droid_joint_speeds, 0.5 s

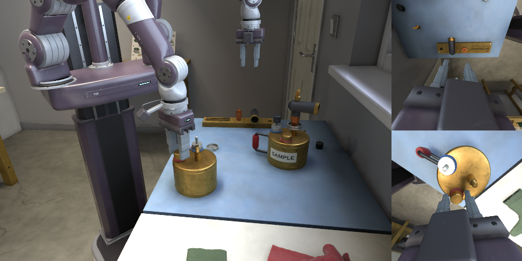R joints -29 32 37 79 0 32 -66, 427 19 119, 0 0 -100, 100 8 0, 38. L joints 53 -1 38 97 1 46 -112, 268 458 271, 1 -1 -100, -85 -52 0, 39. Torso joints 791. Base. Camera 997 -320 486, -74 52 -42, 59 80 -5

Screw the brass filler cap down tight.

[0.00, 0.01, -0.01, 0.00, 0.00, 0.00, -2.25, 0.59, 0.00, 0.00, 0.00, 0.00, 0.00, 0.00, 0.00, 0.59, 0.000, 0.000, 0.000, 0.000]
